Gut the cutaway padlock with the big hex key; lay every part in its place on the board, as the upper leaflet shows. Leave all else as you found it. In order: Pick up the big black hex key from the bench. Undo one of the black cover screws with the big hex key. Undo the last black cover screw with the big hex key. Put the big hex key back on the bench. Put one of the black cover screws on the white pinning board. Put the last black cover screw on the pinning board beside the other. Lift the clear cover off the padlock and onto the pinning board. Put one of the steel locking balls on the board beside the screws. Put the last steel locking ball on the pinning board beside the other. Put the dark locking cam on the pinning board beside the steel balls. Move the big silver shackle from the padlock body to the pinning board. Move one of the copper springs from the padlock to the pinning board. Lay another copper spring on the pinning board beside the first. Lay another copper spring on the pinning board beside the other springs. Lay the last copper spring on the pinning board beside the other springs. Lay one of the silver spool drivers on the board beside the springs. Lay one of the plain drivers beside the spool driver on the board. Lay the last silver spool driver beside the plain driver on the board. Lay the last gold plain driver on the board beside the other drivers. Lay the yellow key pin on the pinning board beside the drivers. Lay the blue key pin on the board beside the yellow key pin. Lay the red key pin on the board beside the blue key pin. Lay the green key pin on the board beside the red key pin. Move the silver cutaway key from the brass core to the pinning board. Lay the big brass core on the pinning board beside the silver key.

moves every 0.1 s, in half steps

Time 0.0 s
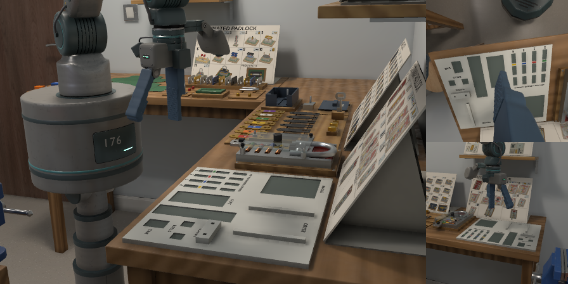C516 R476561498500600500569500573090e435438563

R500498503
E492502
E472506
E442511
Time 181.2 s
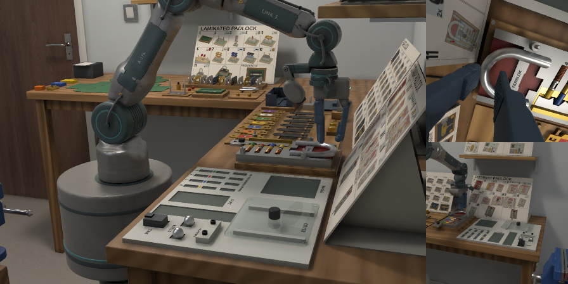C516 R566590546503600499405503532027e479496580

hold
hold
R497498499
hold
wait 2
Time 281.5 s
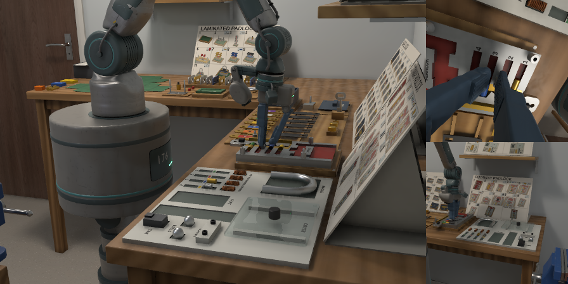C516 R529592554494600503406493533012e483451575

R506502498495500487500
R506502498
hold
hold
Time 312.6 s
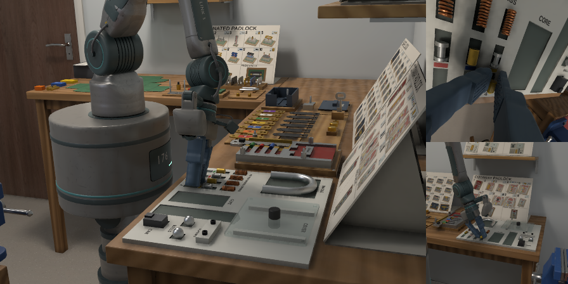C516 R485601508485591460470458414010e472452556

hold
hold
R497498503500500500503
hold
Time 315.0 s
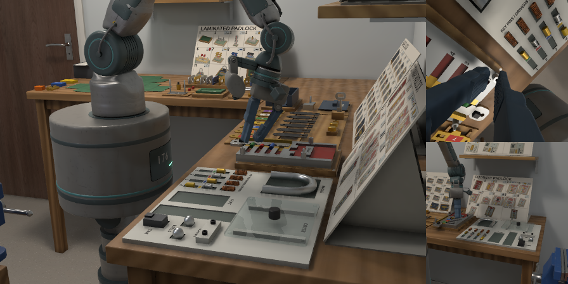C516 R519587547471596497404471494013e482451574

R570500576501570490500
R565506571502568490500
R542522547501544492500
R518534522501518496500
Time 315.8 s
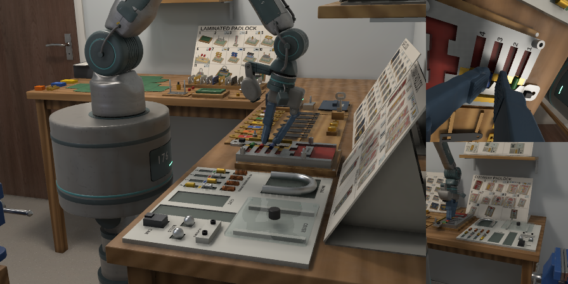C516 R531593559478597508408477532013e489455576

hold
hold
hold
R497498499
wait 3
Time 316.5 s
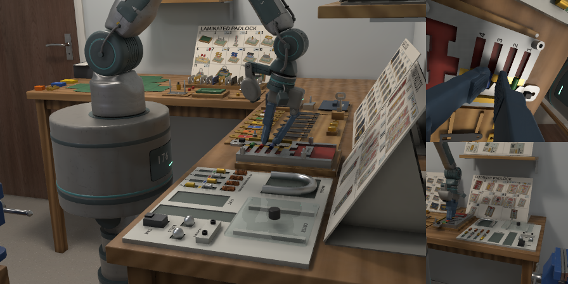C516 R531593559478597508408477532013e489455576

R500506500
R500514500501500502500
R500514500
R502508499
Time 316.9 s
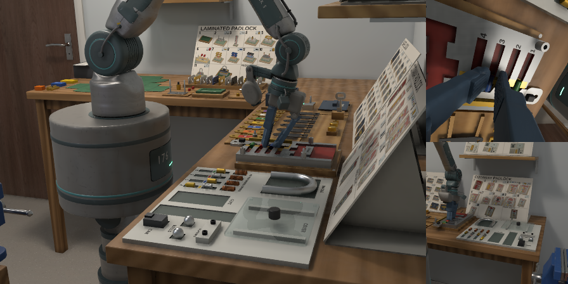C516 R532595559477597508408476532013e491457575

R504504499
R508502499
R506502500
hold
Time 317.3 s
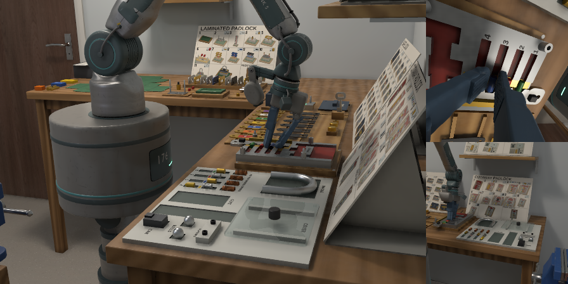C516 R533595559477597508408475532013e492458575

hold
R502498499
R502496499
R502492499
R502490499
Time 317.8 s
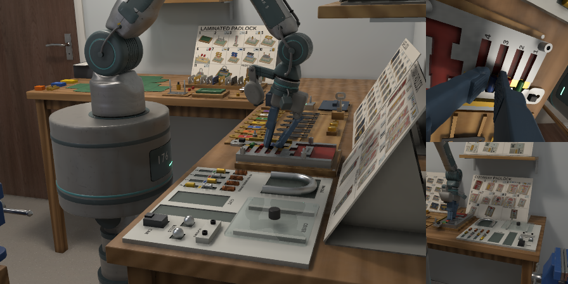C516 R533595558477597508408475532013e492458575

R504490499
R504490499
R506492498
R508494497
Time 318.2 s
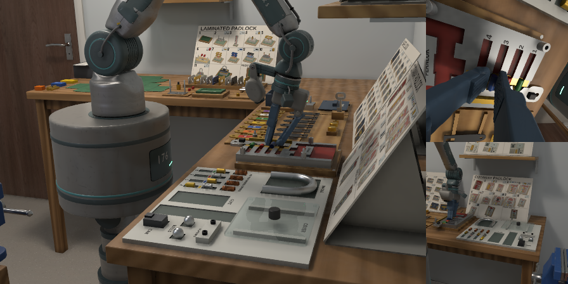C516 R534593558477597508408475532013e491457575

R509496497499500496500
R511498496497500492500
R511500496495500485500
R509502497492500477500
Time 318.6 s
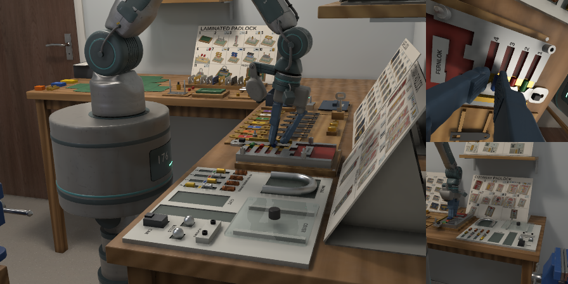C516 R536593557484599506407483532013e490456576

R508502497490502476500
R508502497491502478500
R508502497496500487500
R504502499
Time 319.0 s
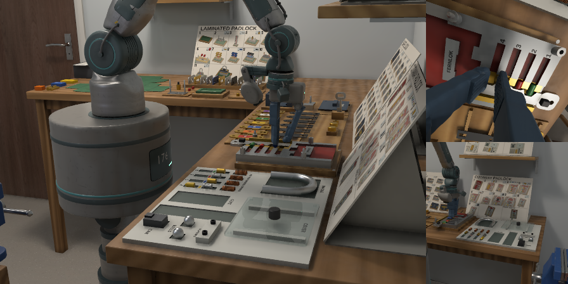C516 R538592557497600501406497533013e486452577

hold
hold
hold
R498498501
R496496501501500502500
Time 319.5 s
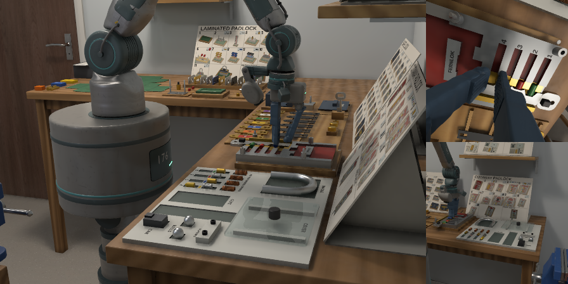C516 R539592556497600501406496533013e486452577

R486492503505500515500
R478490503510500528500
R480500503511500532500
R484512503510500528500
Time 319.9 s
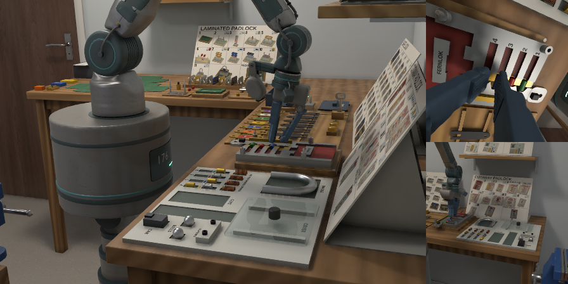C516 R535592557480598507408479532013e490456575

R491516503506500517500
R496516501503500508500
hold
hold
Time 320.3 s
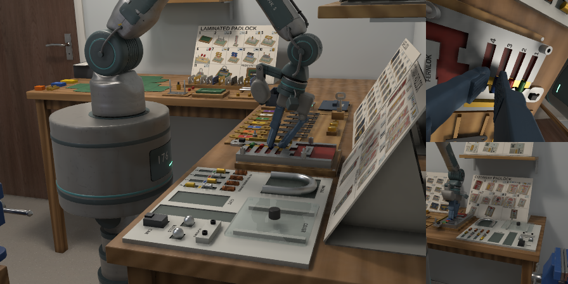C516 R535594557471595510410470531013e495460574

R494488502
R491474505499500496500
R484482510497500491500
R480502511496500489500
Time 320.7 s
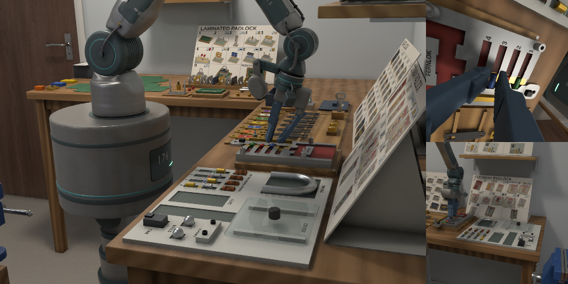C516 R533592558474596509409473532013e491457575

R486508509497500492500
R495502504499500496500
hold
hold
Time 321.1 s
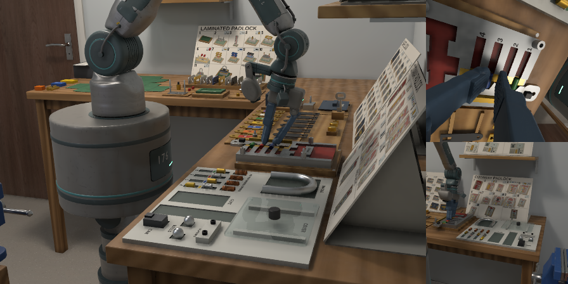C516 R531593559478597508408477532013e489455576

R498504501
R500512500
R500514500
R502508499
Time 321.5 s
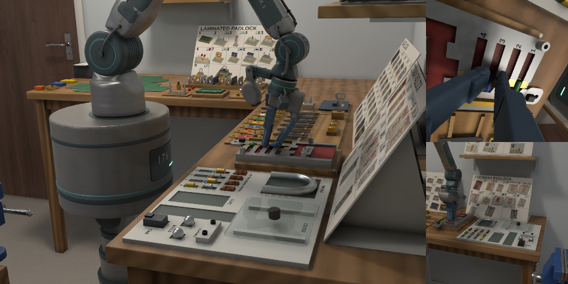C516 R532595559478597508408476532013e491457575

R506502498
R508502497
R506502498
hold
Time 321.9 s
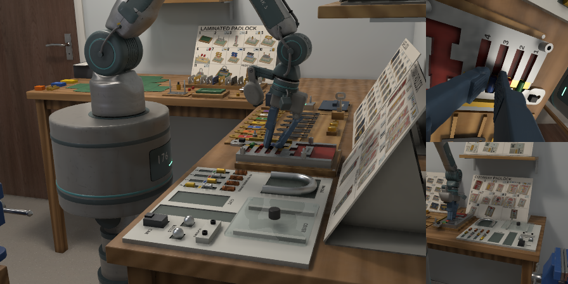C516 R533595559477597508408476532013e492458575

hold
R502498499
R502494499
R502492499
R502490499
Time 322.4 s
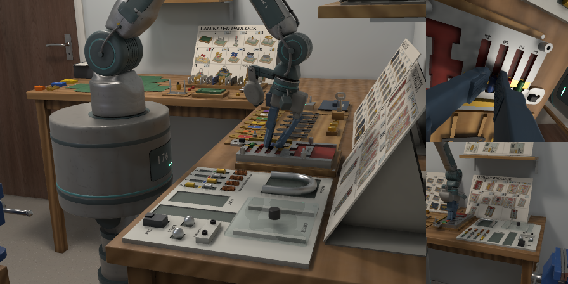C516 R533595558477597508408476532013e492457575

R504490499
R504490499
R506492498
R508494497
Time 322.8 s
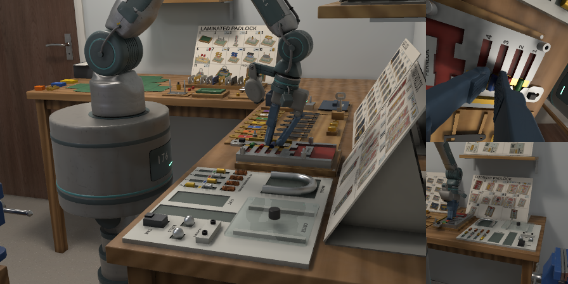C516 R534593558477597508408476532013e491457575

R509496497
R509498497498500494500
R509500497495500485500
R508502497490500478500
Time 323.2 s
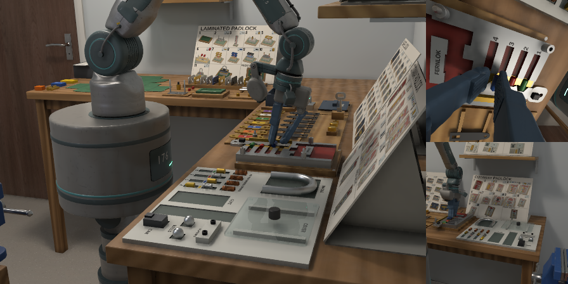C516 R536593557482598507407481532013e490456576

R508502497490500476500
R508502497492500477500
R508502497496500487500
R504502499
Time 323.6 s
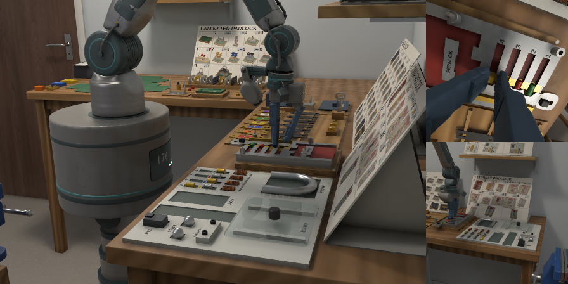C516 R538592557497600501406497533013e486452577

hold
hold
hold
R498498501
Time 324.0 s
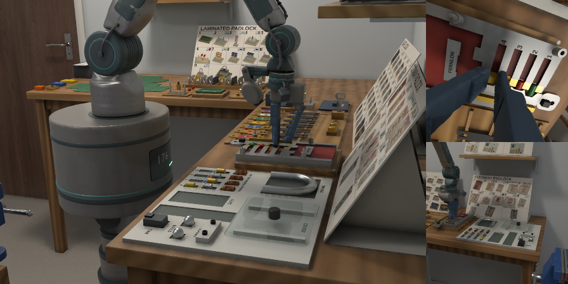C516 R539592556497600501406497533013e486452577

R496494501501500502500
R488492502505500515500
R480492504510500530500
R480502504511500532500
